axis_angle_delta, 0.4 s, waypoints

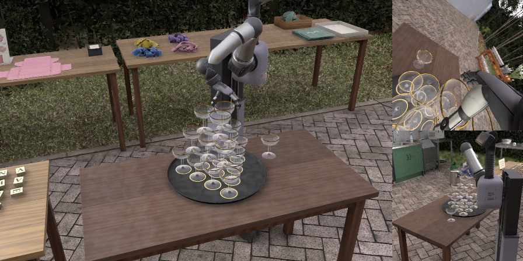R 198 -482 334, 0 -2 -100, 95 32 -1, 81, tips 12 -21 98, 18 101 98, 3 101 99, -11 100 96. Base. Camera 1043 -1778 1055, -54 69 -48, 80 61 -3

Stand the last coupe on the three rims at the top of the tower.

position: 0.2 0.5 2.2; thumb: 0.1 0.0 0.0; index: 0.0 0.0 0.0; middle: 0.0 0.0 0.0; ring: 0.0 -0.1 0.1
base: 0.0 0.0 0.0
